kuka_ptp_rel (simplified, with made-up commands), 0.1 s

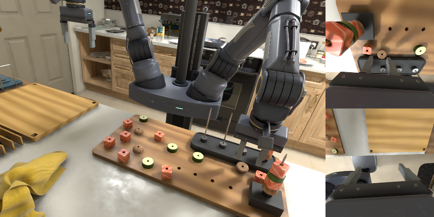R joints -18 -7 -23 103 -23 83 -2, 330 -339 262, 0 0 -100, 0 -100 0, 110. L joints 12 37 0 81 -25 70 -7, 487 339 70, -19 2 -98, -13 -99 0, 39. Torso joints 522. Base. Camera 976 228 421, -85 -26 -46, -34 94 9

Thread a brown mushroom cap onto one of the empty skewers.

L: PTP_REL {A1 -0.08, A2 0.32, A3 -0.04, A4 0.24, A5 -0.07, A6 -0.50, A7 0.29}
